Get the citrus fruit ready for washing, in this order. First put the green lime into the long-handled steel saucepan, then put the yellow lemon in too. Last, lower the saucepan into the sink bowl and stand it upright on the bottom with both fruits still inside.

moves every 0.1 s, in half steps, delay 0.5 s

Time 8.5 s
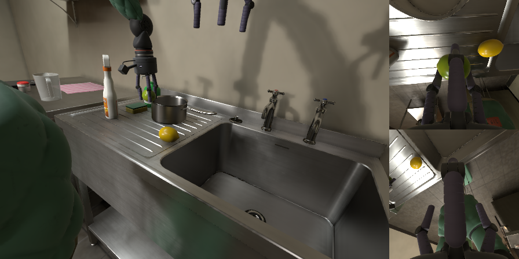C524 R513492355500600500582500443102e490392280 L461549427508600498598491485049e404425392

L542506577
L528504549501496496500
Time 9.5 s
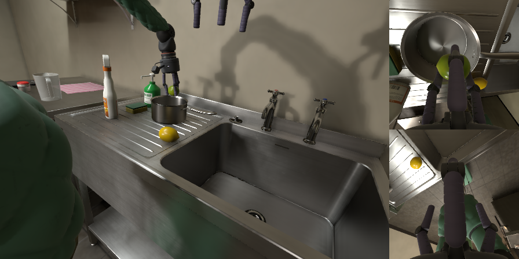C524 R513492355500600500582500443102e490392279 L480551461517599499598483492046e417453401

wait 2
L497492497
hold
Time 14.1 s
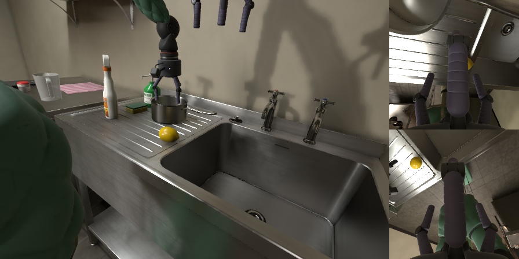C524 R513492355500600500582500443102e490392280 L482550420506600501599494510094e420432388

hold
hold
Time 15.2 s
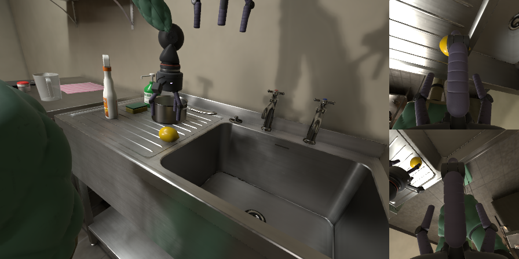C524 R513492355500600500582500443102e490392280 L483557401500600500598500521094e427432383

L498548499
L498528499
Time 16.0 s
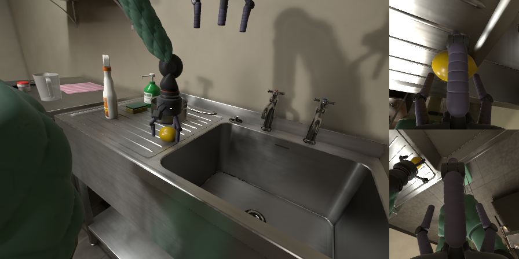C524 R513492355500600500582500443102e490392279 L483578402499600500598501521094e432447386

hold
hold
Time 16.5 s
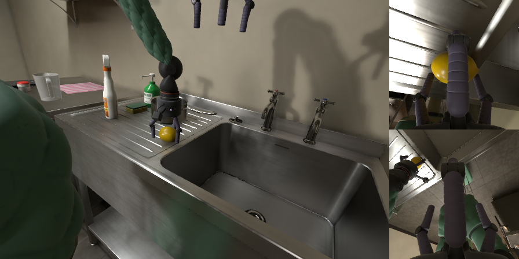C524 R513492355500600500582500443102e490392280 L483579401499600500598501521093e432448386

L498498499501500498493
L498498499501500498504
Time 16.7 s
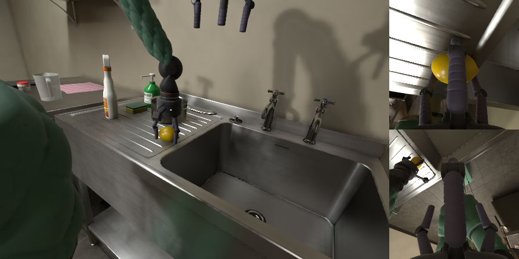C524 R513492355500600500582500443102e490392280 L483579401499600500598501521064e432448386

hold
hold
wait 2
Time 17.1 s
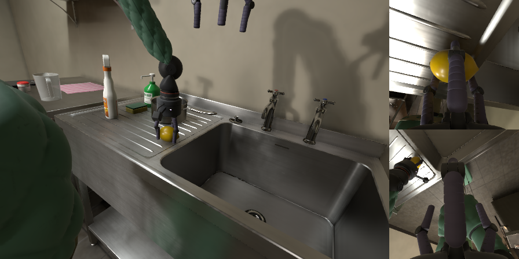C524 R513492355500600500582500443102e490392280 L483579401499600500598501521061e432448386

hold
L496478505499502502500
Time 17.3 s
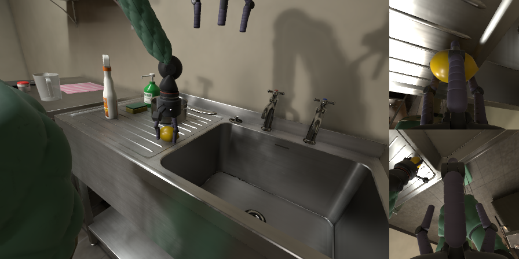C524 R513492355500600500582500443102e490392280 L483579401500600500598500521061e432448386

L496456513499506504500
L493424529500510506500
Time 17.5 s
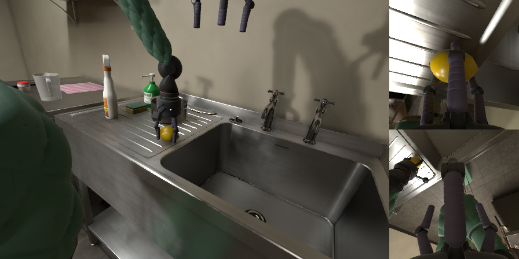C524 R513492355500600500582500443102e490392280 L483579402500600500598500521060e432448386

L491400541499514508500
L489382555499514508500
L487378567499514508500
L486388584499514508500
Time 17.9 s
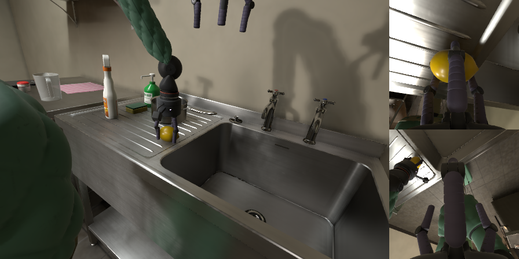C524 R513492355500600500582500443102e490392280 L483579402500600500598500520060e432448386

L483406599499514508500
L481432618499514508500
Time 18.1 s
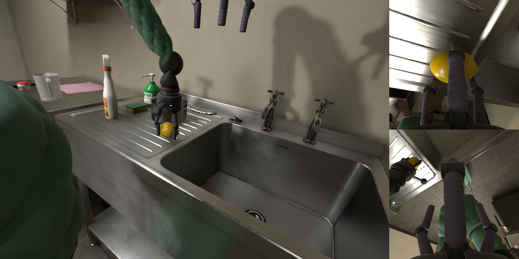C524 R513492355500600500582500443102e490392280 L482574403498600500598502518060e431445386

L478458627499514510500
L477480636501514511500
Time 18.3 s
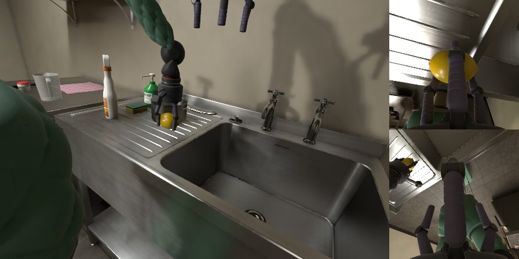C524 R513492355500600500582500443102e490392279 L482566407496600500599504514060e429440386

L475494635501516511500
L477504631501516511500
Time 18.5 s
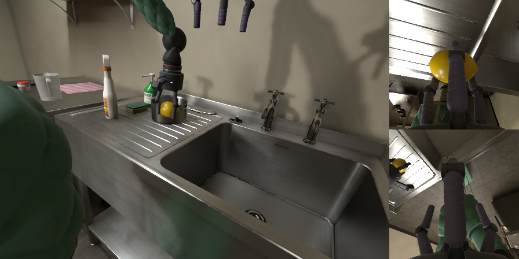C524 R513492355500600500582500443102e490392279 L481556413494600500599506511060e426435386

L478508619501516509500
L482510595502512507500
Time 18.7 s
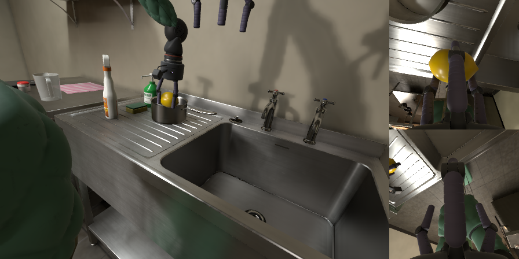C524 R513492355500600500582500443102e490392280 L480550422492600500599508507060e424435388

L486508569503510505500
L492502539
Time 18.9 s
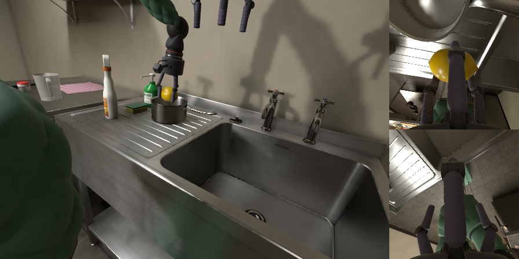C524 R513492355500600500582500443102e490392280 L478548432489599500599511503060e424439391

hold
L496496505
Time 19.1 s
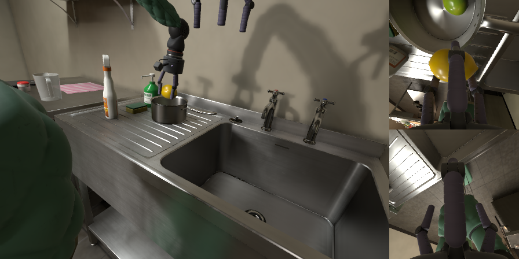C524 R513492355500600500582500443102e490392279 L476548443486599500599514498060e425446394

hold
hold
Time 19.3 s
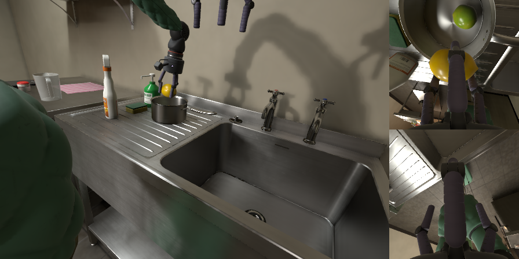C524 R513492355500600500582500443102e490392279 L475550452484599500599516494060e426453396

hold
L494520498
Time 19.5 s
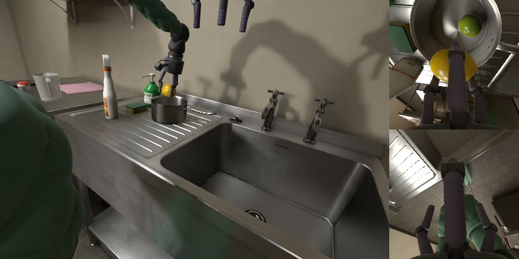C524 R513492355500600500582500443102e490392279 L474550456483598501598517492060e427458397

L490546499
L484582497
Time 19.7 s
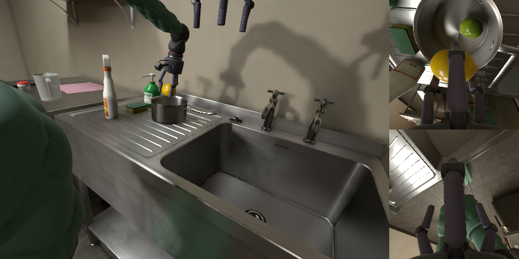C524 R513492355500600500582500443102e490392279 L474550457483598502598518492060e427459397

L484602499
L483604501
L484594499
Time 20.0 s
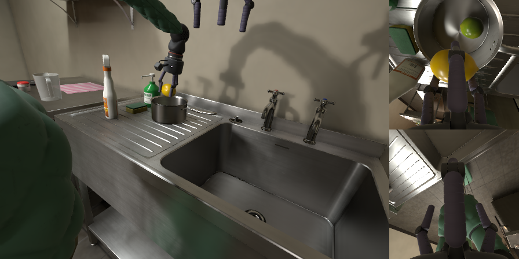C524 R513492355500600500582500443102e490392279 L474550457482598502598518492060e427459397

L487574500
L488558498500500500513
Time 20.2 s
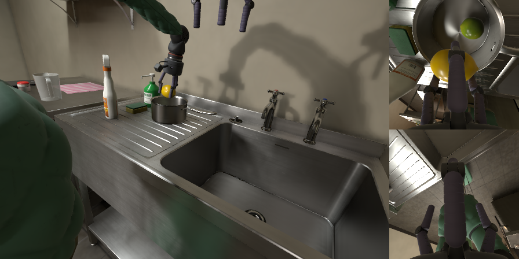C524 R513492355500600500582500443102e490392279 L474553457482598502598518492060e427460398

L492536498
hold
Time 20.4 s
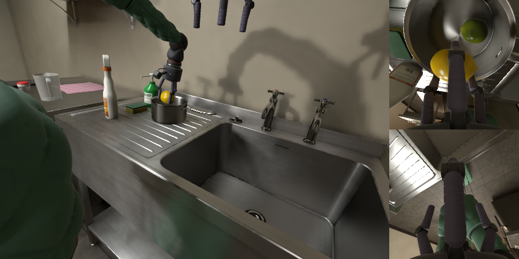C524 R513492355500600500582500443102e490392279 L473561457482598501598518492060e427465398

hold
L497498497
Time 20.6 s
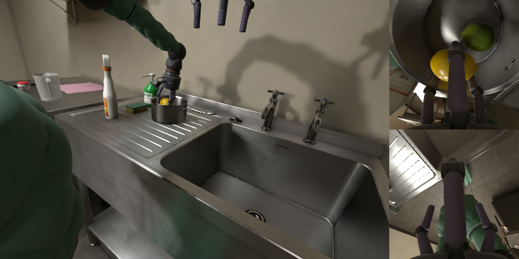C524 R513492355500600500582500443102e490392279 L471569458482598501598518492060e427472399

hold
hold
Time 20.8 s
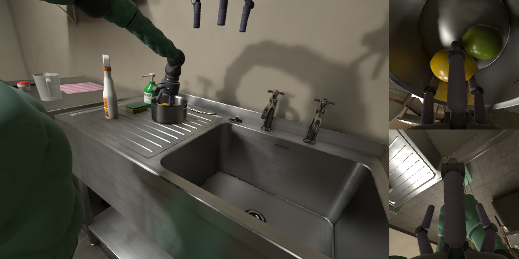C524 R513492355500600500582500443102e490392279 L471575458482598501598518492060e428476398

hold
hold
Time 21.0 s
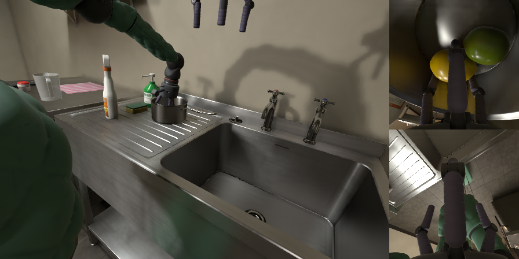C524 R513492355500600500582500443102e490392279 L470577458482598501598518492070e428479398

hold
R491508514501504498460 L501472496
